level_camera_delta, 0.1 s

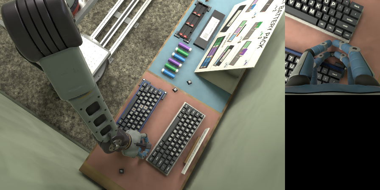R 18 901 25, 44 89 -9, -18 -1 -98, 0, tips 18 -8 147, 18 8 147, -18 12 147, -18 -15 147. Camera 926, 2 97 26, 100 -2 0

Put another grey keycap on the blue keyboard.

R500501500500500500501t500503500i500496500m500498499r500501499
